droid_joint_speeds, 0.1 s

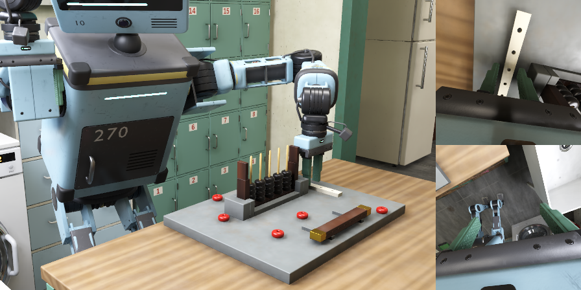R joints 31 128 31 127 138 -89 47, 314 -296 300, 0 0 -100, 0 -100 0, 110. L joints 141 72 -119 117 -88 80 55, 437 372 50, 0 0 -100, 20 -98 0, 34. Torso joints 374. Base. Camera 1325 -510 476, -81 53 -26, 55 84 1

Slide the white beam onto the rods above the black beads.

[0.00, 0.00, 0.00, 0.00, 0.00, 0.00, 0.00, 0.00, -0.04, 0.01, -0.01, 0.03, -0.04, -0.04, 0.03, 0.69, 0.000, 0.000, 0.000, 0.00]
